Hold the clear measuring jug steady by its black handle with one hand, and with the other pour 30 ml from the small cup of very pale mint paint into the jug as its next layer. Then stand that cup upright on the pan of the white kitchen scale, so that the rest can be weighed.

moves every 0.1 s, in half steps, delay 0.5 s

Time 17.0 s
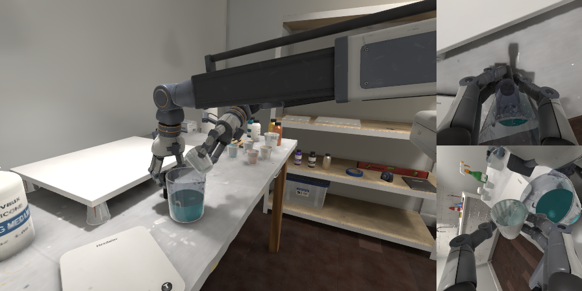C516 R488547381445553435489572568039t500473646i512530646m488527646e545509411 L461571400489599513577500564008t500513645i512487646m488487646e489507377

R512500501529500528500
R512500501529500528500
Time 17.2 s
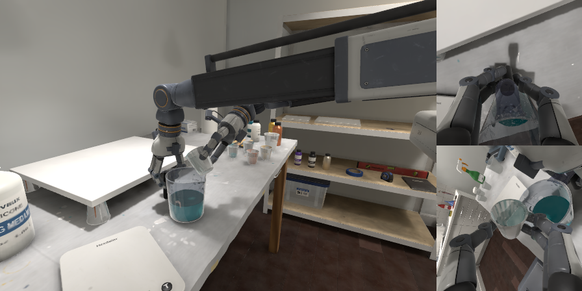C516 R488548381440554441483563575039t500473646i512530646m488527646e548509408 L461571400489599513577500564008t500513645i512487646m488487646e489507377

R513500503529500528500
R513502503529500525500
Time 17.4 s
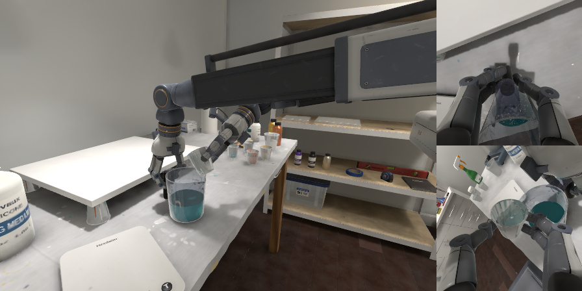C516 R489548381435555447478554581039t500473646i512530646m488527646e552508405 L461571400489599513577500564008t500513645i512487646m488487646e488507377

R509502505529500525500
R508502503527500524500
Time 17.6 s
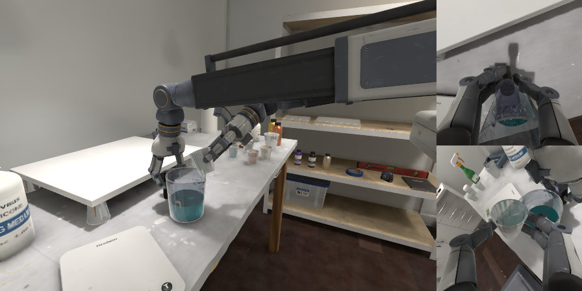C516 R490548381430553452473543586039t500473646i512530646m488527646e556509402 L461571400489599513577500564008t500513645i512487646m488487646e488507377

R505502504525500523500
R503502502519500518500
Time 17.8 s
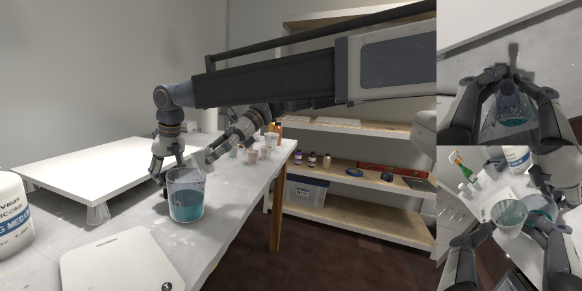C516 R491548382425551457470531590039t500473646i512530646m488527646e560510400 L461571400489599513577500564008t500513645i512487646m488487646e488507377

R503502502513500513500
hold
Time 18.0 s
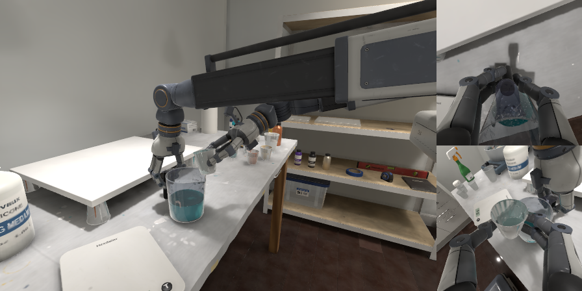C516 R492549382421549462467519593039t500473646i512530646m488527646e563511398 L461571400489599513577500564008t500513645i512487646m488487646e488507377

hold
hold
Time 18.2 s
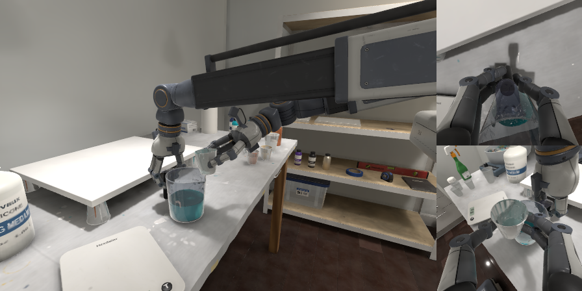C516 R492549383417546467466508594039t500473646i512530646m488527646e566513396 L461571400489599513577500564008t500513645i512487646m488487646e488507377

hold
hold
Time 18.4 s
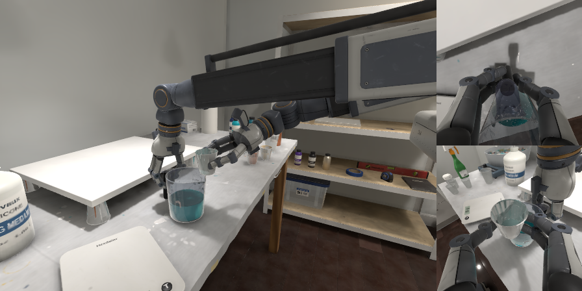C516 R492549383415543469466501594039t500473646i512530646m488527646e567514395 L461571400489599513577500564008t500513645i512487646m488487646e488507377

hold
hold
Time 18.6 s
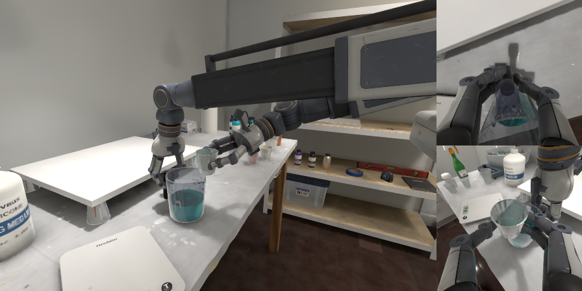C516 R492549383415543469466500594039t500473646i512530646m488527646e567515395 L461571400489599513577500564008t500513645i512487646m488487646e488507377

hold
hold
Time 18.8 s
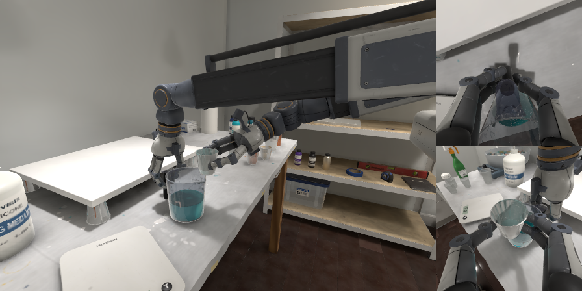C516 R492549383415543469466500594039t500473646i512530646m488527646e567515395 L461571400489599513577500564008t500513645i512487646m488487646e489507377

hold
hold
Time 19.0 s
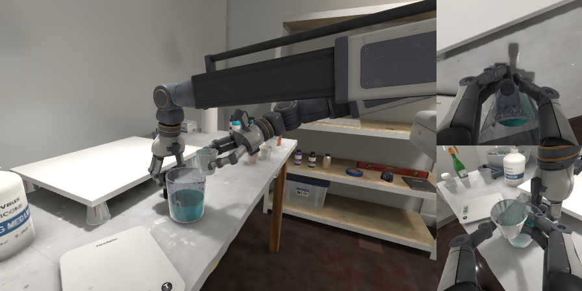C516 R492549383415543469466500594039t500473646i512530646m488527646e567515395 L461571400489599513577500564008t500513645i512487646m488487646e489507377

hold
hold
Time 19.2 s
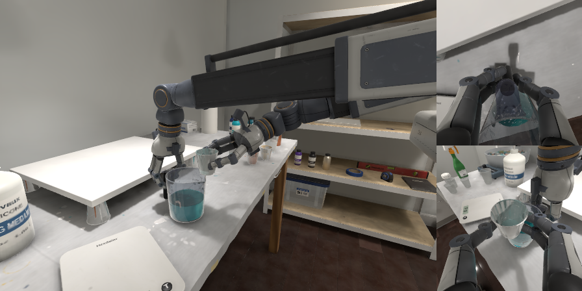C516 R492549383415543469466500594039t500473646i512530646m488527646e567515395 L461571400489599513577500564008t500513645i512487646m488487646e489507377

hold
hold
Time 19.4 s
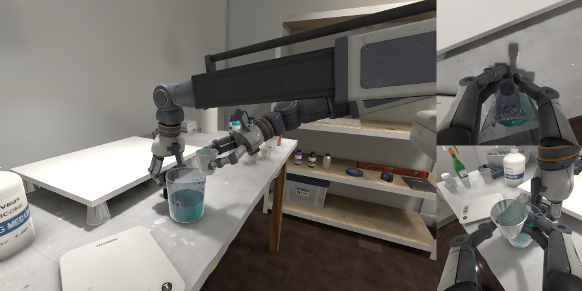C516 R492549383415543469466500594039t500473646i512530646m488527646e567515395 L461571400489599513577500564008t500513645i512487646m488487646e489507377

hold
hold
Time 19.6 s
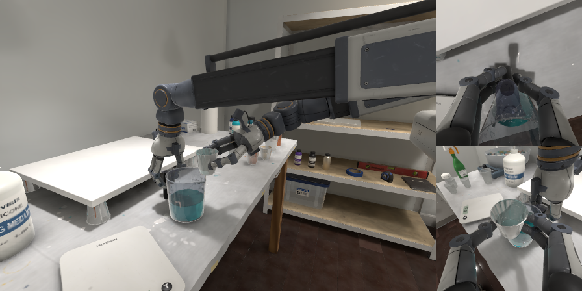C516 R492549383415543469466500594039t500473646i512530646m488527646e567515395 L461571400489599513577500564008t500513645i512487646m488487646e489507377

Li500507497m500505498
hold
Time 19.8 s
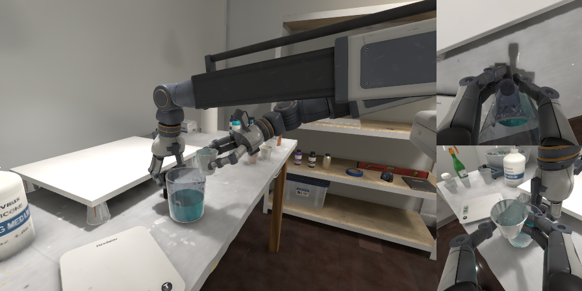C516 R492549383415543469466500594039t500473646i512530646m488527646e567515395 L461571400489599513577500564008t500513645i512487646m488487646e489507377

hold
hold
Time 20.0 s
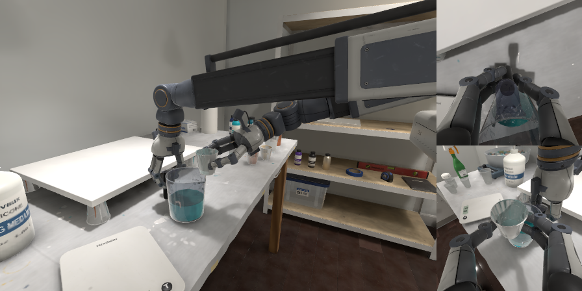C516 R492549383415543469466500594039t500473646i512530646m488527646e567515395 L461571400489599513577500564008t500513645i512487646m488487646e489507377

hold
hold
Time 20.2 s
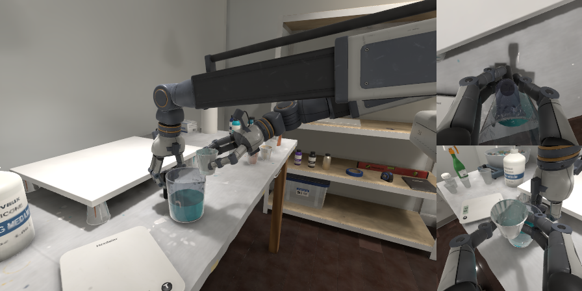C516 R492549383415543469466500594039t500473646i512530646m488527646e567515395 L461571400489599513577500564008t500513645i512487646m488487646e489507377

hold
hold
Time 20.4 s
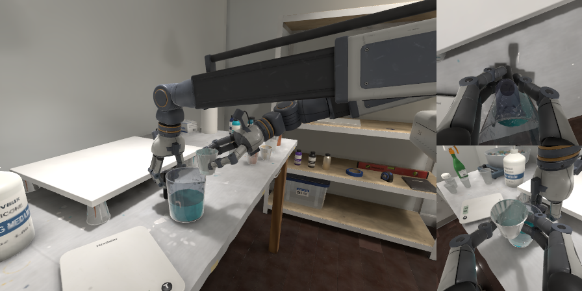C516 R492549383415543469466500594039t500473646i512530646m488527646e567515395 L461571400489599513577500564008t500513645i512487646m488487646e488507377

hold
hold
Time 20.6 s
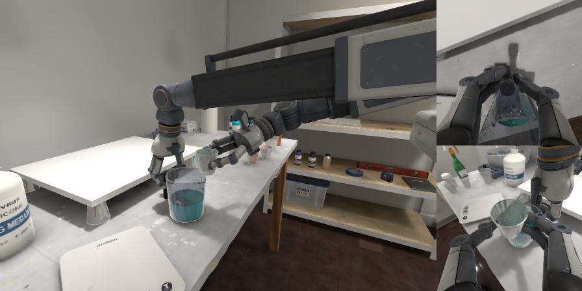C516 R492549383415543469466500594039t500473646i512530646m488527646e567515395 L461571400489599513577500564008t500513645i512487646m488487646e488507377

hold
hold
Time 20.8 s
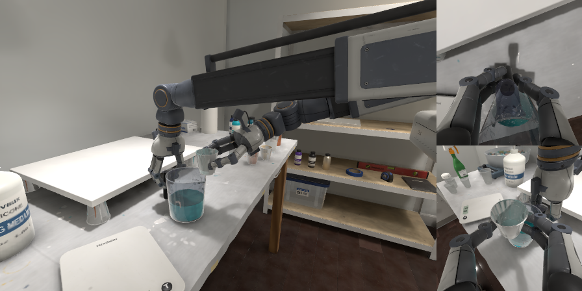C516 R492549383415543469466500594039t500473646i512530646m488527646e567515395 L461571400489599513577500564008t500513645i512487646m488487646e488507377

hold
hold
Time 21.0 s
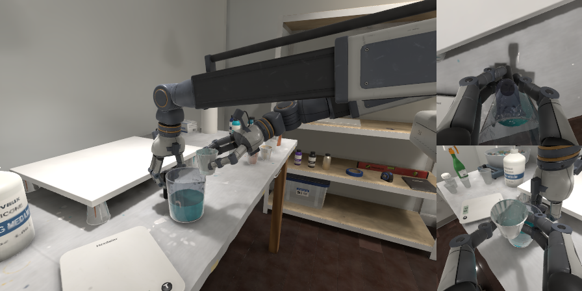C516 R492549383415543469466500594039t500473646i512530646m488527646e567515395 L461571400489599513577500564008t500513645i512487646m488487646e488507377

R501496498500500503500 L503494500t500496499i500504499m500503500
R500494497 Lt500499500i500501500m500501500
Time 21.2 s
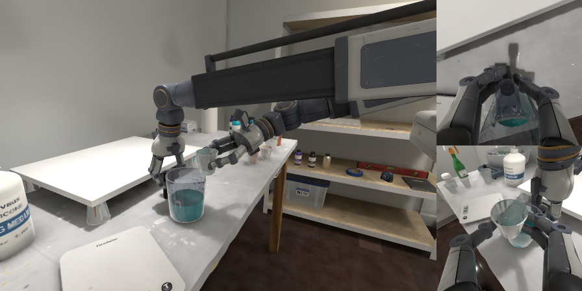C516 R492549383415543469466500594039t500473646i512530646m488527646e567515395 L461571400489599513577500564008t500513645i512487646m488487646e488507377

Lt500501500i500499500m500499500
Lt500502500i500497500m500497500
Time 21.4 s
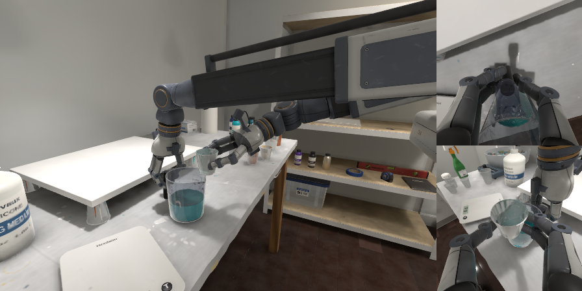C516 R492549383415543469466500594039t500473646i512530646m488527646e567515395 L461571400489599513577500564008t500513645i512487646m488487646e488507377

Lt500504499i500496499m500496499
Lt500506500i500495500m500495500
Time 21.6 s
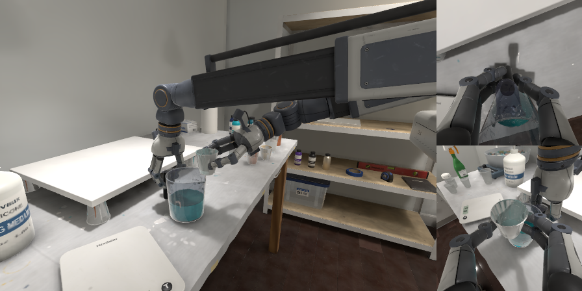C516 R492549383415542469466500594039t500473646i512530646m488527646e567515395 L461571400489599513577500564008t500513645i512487646m488487646e489507377

hold
hold
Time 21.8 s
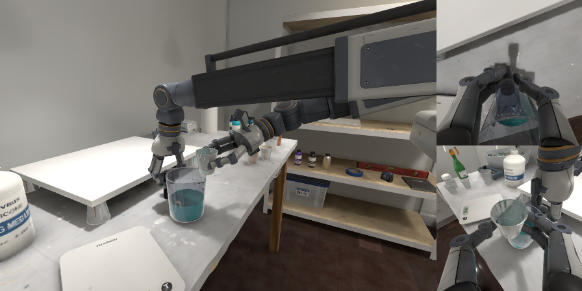C516 R492549383415542469466500594039t500473646i512530646m488527646e567515395 L462570400489599513577500564010t500514646i512487647m488486647e489507377

hold
Lt500504500i500496500m500496500
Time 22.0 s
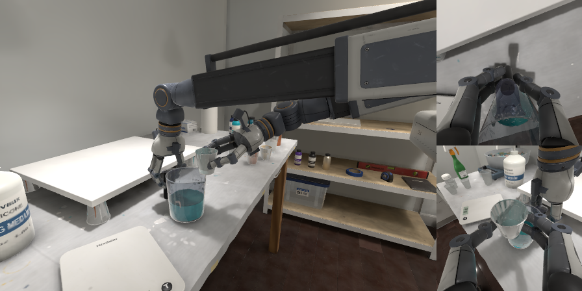C516 R492549383415542469466500594039t500473646i512530646m488527646e567515395 L462570400489598513577500564014t500515645i512485646m488485646e489507377

hold
hold
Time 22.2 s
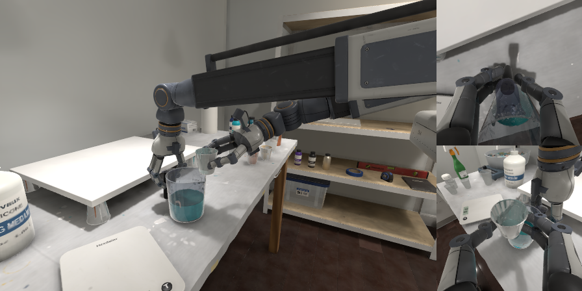C516 R492549383415542469466500594039t500473646i512530646m488527646e567515395 L462570400489598513577500564020t500519645i512482646m488482646e489507377

hold
L501496498t500503500i500497500m500497500
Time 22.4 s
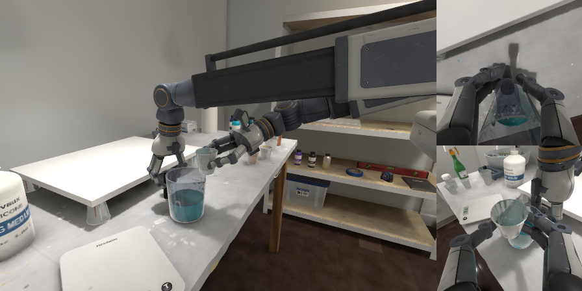C516 R492549383415542469466500594039t500473646i512530646m488527646e567515395 L462570400489598513577500564022t500520645i512481646m488481647e489507377

L501490498i500497500m500497500
L502484497t500504500i500496500m500496500
